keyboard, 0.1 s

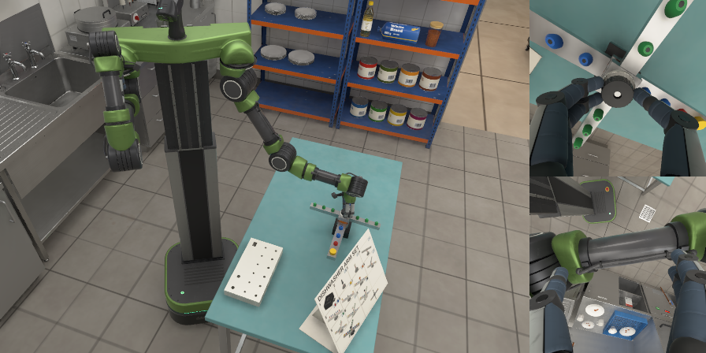R -468 793 1252, 0 100 0, 16 0 -99, 126, tips 0 -75 146, 12 74 147, -12 74 147. L 425 1456 1357, 1 100 0, -8 0 100, 36, tips 0 28 145, 12 -26 146, -12 -26 146. Base. Camera 2451, 2 68 74, 100 -3 0

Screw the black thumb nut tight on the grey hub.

L> f1 x17 thumb 0 -3 -1
